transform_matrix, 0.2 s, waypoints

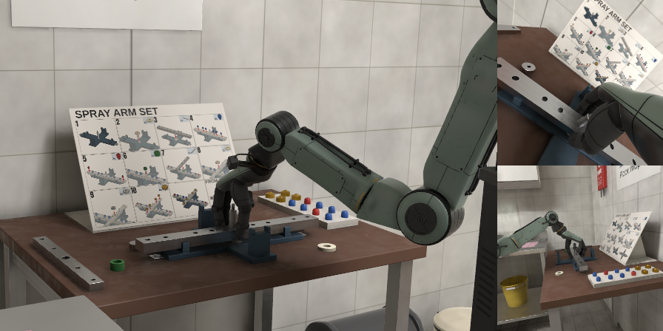R 495 386 39, 0 0 -100, 93 38 0, 34, tips 20 30 148, 31 83 150, 8 83 150, -14 52 67. Base. Camera -1057 664 487, 96 -19 -19, -19 -98 3
matrix: -0.377 0.926 0.001 0.495 0.926 0.377 0.000 0.386 -0.001 0.001 -1.000 0.039; gripper: 0.034; thumb: 0.020 0.030 0.148; index: 0.031 0.083 0.150; middle: 0.008 0.083 0.150; ring: -0.014 0.052 0.067
base: 0.000 0.000 0.000

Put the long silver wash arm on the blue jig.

matrix: -0.377 0.926 0.000 0.495 0.926 0.377 -0.002 0.386 -0.002 -0.001 -1.000 0.037; gripper: 0.021; thumb: 0.020 0.029 0.148
